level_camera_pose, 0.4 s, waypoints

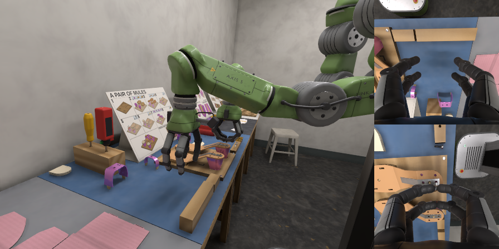R 167 256 720, -1 100 0, 90 0 -44, 3, tips 19 -10 131, 18 9 131, -18 7 130, -18 -7 130. L -3 233 478, 0 100 1, -45 1 -89, 68, tips 19 42 147, 18 -42 147, -18 -42 146, -18 42 147. Base. Camera 347, 1 26 97, 100 -4 0
R542564430499600500590500456003t500500500i500500500m500500500r500500500 L499558370500600501455501411068t500500500i500500500m500500500r500500500 B500500500

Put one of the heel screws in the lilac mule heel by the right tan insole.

R542564430498600497590500456000t500503499i500495497m500498499r500502499
